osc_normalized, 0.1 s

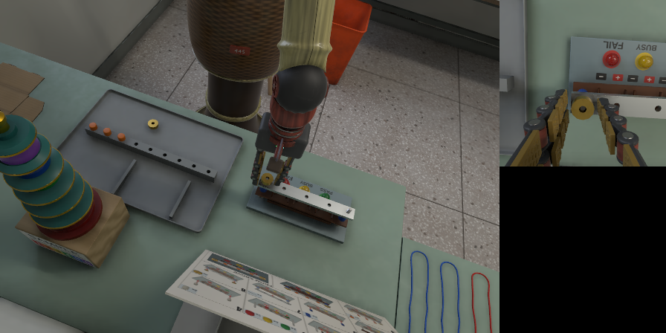R 635 100 112, 0 0 -100, 16 99 0, 36. Base. Camera 1016 -1 743, -53 8 -84, -6 99 13

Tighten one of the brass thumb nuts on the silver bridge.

[0.003, 0.001, 0.002, -0.002, 0.001, -0.014, 0.79, 0.000, 0.000, 0.000]
